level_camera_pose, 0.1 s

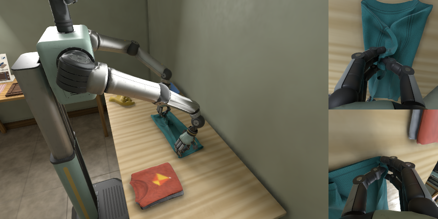R 98 866 795, -40 91 -15, -82 -42 -39, 0, tips 0 -4 143, 23 3 144, 0 13 148, -23 3 144. L -1 820 1121, -3 100 -1, 91 3 42, 0, tips 0 5 143, 23 -3 144, 0 -14 147, -23 -3 144. Base. Camera 897, 0 57 82, 100 0 0
R525717449460591485418458461000t500500500i500500500m500500500r500500500 L500705530497600499591503542000t500500500i500500500m500500500r500500500 B500500500

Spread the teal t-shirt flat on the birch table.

R525716449t500508496m500489496r500499499 L495699526497600499590503542000t500492496m500510497
